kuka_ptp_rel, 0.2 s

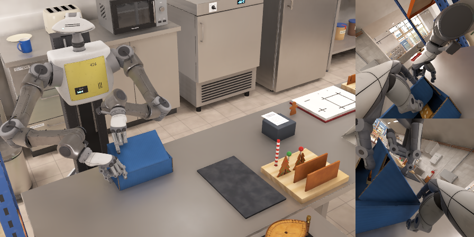R joints 59 44 -48 86 75 -41 -4, 807 -119 897, 25 28 -93, 61 69 37, 33, tips 13 17 134, 16 86 135, 7 47 80, -11 44 71. L joints 58 16 -46 103 13 -82 51, 711 -68 963, 36 -12 -93, -87 30 -38, 30, tips 13 -17 135, 16 -80 135, 7 -47 78, -11 -44 70. Torso joints 618. Base. Camera 2047 -480 1897, -77 40 -50, 49 87 -4

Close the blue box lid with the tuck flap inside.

R: GRIP(32.0)
L: PTP_REL {A1 -1.47, A2 0.33, A3 -1.15, A4 1.16, A5 -1.96, A6 0.79, A7 1.02}
L: GRIP(17.0)
